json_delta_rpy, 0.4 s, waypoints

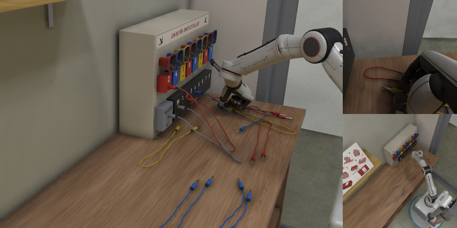R 704 -495 2, 42 -21 -89, -45 -89 0, 0, tips 25 51 154, 26 79 157, 9 62 95, -14 58 85, -30 58 76. Base. Camera 173 1243 684, 39 -84 -37, -90 -43 4

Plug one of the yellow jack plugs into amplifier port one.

{"arm": {"position": {"x": 13.4, "y": 4.4, "z": 71.0}, "rotation": {"roll": -0.2, "pitch": -0.5, "yaw": -0.4}, "grip": 0.01, "thumb": {"thumb_x": 0.2, "thumb_y": 4.1, "thumb_z": -1.9}, "index": {"index_x": 0.6, "index_y": -4.0, "index_z": -2.0}, "middle": {"middle_x": 0.0, "middle_y": 1.7, "middle_z": -5.1}, "ring": {"ring_x": -1.0, "ring_y": 1.8, "ring_z": -4.9}, "little": {"little_x": -0.3, "little_y": 1.6, "little_z": -4.0}}}
